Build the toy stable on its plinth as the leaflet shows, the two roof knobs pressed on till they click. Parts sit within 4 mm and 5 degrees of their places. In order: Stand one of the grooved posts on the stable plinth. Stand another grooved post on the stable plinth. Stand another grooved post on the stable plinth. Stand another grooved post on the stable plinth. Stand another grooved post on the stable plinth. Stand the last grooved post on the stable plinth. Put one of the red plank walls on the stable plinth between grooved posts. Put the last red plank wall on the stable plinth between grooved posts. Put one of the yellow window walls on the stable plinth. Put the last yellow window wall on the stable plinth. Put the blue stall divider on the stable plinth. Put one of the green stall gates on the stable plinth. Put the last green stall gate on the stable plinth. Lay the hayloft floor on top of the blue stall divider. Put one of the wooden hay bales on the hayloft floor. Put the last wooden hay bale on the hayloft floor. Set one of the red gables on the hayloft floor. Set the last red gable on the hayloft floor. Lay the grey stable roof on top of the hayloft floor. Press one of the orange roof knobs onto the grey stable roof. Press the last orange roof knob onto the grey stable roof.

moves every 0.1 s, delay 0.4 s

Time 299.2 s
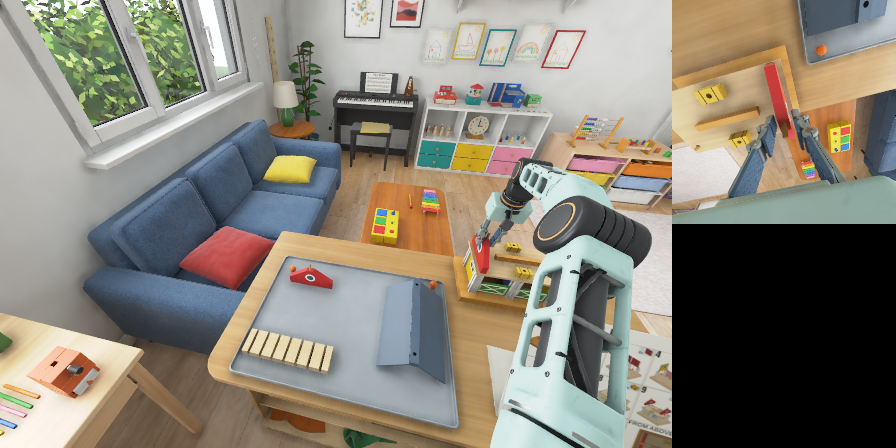C540 R620651412505598520403500522029e583566319

R494462500500498500500
R483464500500495500500
R470474500499491500505
R457487500499487500500
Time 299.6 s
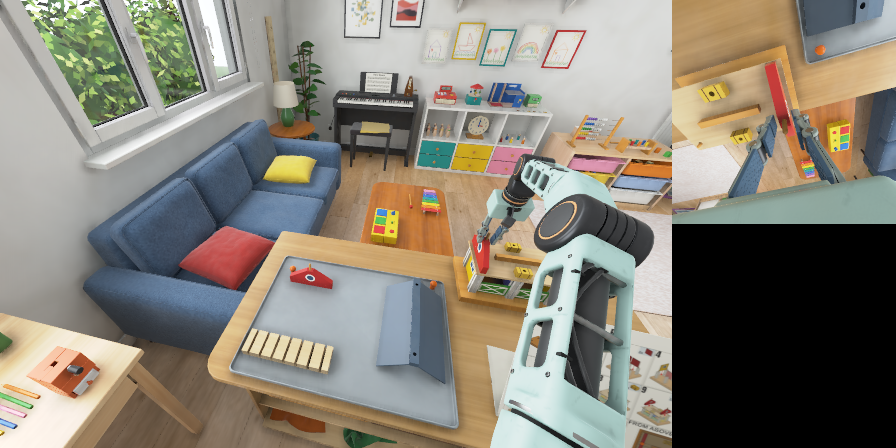C540 R620648412505598520403500522029e582565318

R449498499500484500500
R446504498500483501500
R447507499500484501500
R447509499500484501500
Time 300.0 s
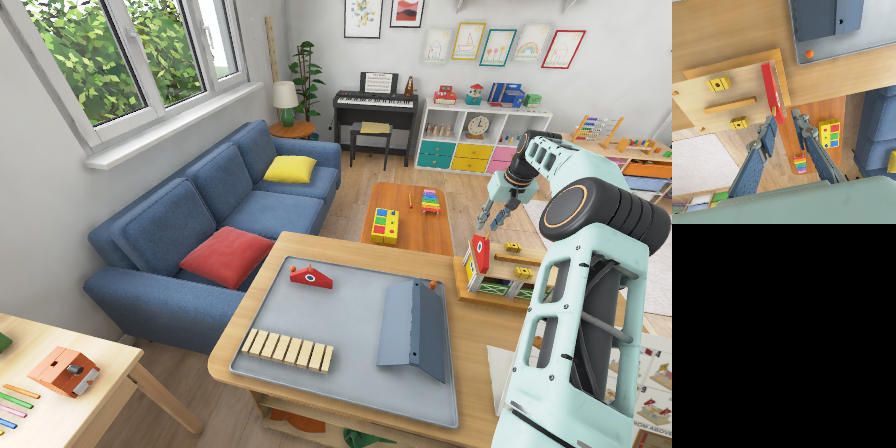C540 R613633412503598521401500515030e579557316

R446509499500483500500
R448509499499483500500
R446509499499483501500
R447510499500484501500e491499504
